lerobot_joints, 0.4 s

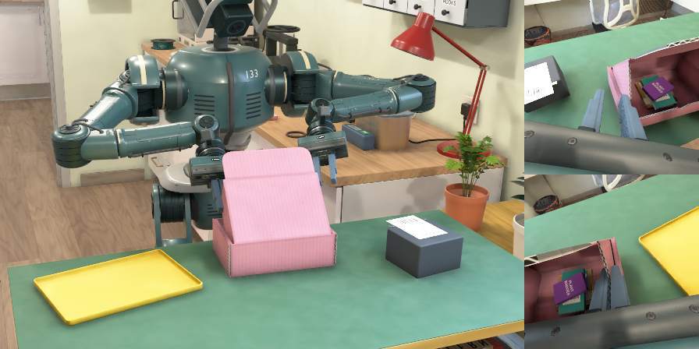R joints 75 37 -83 126 -156 91 85, 501 -99 118, 82 1 -57, 0 -100 -1, 2. L joints 92 58 -97 140 -153 69 68, 465 147 149, 84 -20 -51, -35 -91 -23, 22. Torso joints 361. Base. Camera 1960 -426 697, -91 26 -32, 27 96 2
{"right_j1.pos": 75.2, "right_j2.pos": 36.7, "right_j3.pos": -82.8, "right_j4.pos": 126.3, "right_j5.pos": -155.5, "right_j6.pos": 91.5, "right_j7.pos": 85.1, "right_grip.pos": 2, "left_j1.pos": 91.6, "left_j2.pos": 58.2, "left_j3.pos": -97.3, "left_j4.pos": 140.3, "left_j5.pos": -153.2, "left_j6.pos": 69.4, "left_j7.pos": 67.7, "left_grip.pos": 20, "t1.pos": 361.1, "forward.pos": 0.0, "left.pos": 0.0, "turn_left.pos": 0.0}

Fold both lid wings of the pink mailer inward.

{"right_j1.pos": 75.3, "right_j2.pos": 36.8, "right_j3.pos": -83.2, "right_j4.pos": 126.4, "right_j5.pos": -155.9, "right_j6.pos": 91.2, "right_j7.pos": 85.5, "right_grip.pos": 0, "left_j1.pos": 98.8, "left_j2.pos": 68.2, "left_j3.pos": -105.0, "left_j4.pos": 134.7, "left_j5.pos": -143.9, "left_j6.pos": 40.7, "left_j7.pos": 30.0, "left_grip.pos": 73, "t1.pos": 362.0, "forward.pos": 0.0, "left.pos": -0.1, "turn_left.pos": 0.0}
